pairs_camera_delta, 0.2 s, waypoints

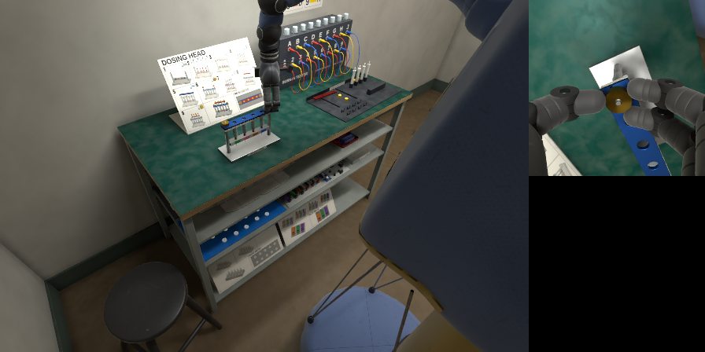R 17 -258 1056, 1 73 69, 16 68 -72, 18, tips 0 -22 159, 15 19 160, -15 18 160. Base. Camera 1474, -1 -73 -68

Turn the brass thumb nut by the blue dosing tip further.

position x=+0 y=+0 z=+0 rotation rx=+0.0 ry=+6.9 rz=+6.5 grip=-2 thumb thumb_x=+0 thumb_y=+0 thumb_z=-1 index index_x=+0 index_y=-1 index_z=+0 middle middle_x=+0 middle_y=-1 middle_z=+0 | base forward=+0 left=+0 turn_left=+0.0
